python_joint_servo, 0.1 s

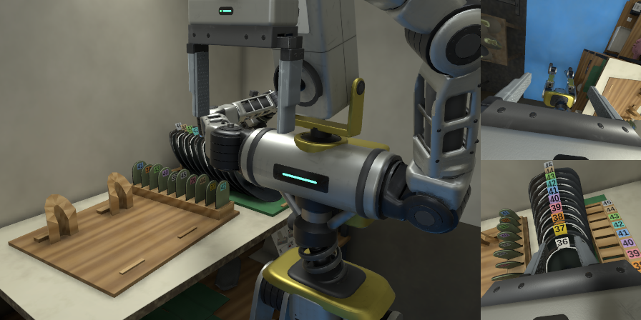R joints 92 126 82 65 144 101 -93, -425 -578 235, 0 -76 -65, -100 0 0, 52. L joints 157 6 -131 55 157 -111 37, 395 84 531, 0 0 -100, 0 -100 0, 110. Torso joints 458. Base. Camera 753 372 628, -74 -59 -31, -63 78 1
right.servo_j([1.614, 2.192, 1.424, 1.138, 2.505, 1.768, -1.621])
right.gripper.move(0.052)
left.servo_j([2.732, 0.097, -2.289, 0.968, 2.749, -1.935, 0.647])
left.gripper.move(0.110)
torso.move(0.458)
base.move(0.000, 0.000, 0.000)

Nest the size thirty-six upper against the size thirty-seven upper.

right.servo_j([1.582, 2.194, 1.461, 1.141, 2.484, 1.774, -1.627])
left.servo_j([2.732, 0.096, -2.289, 0.966, 2.749, -1.936, 0.647])
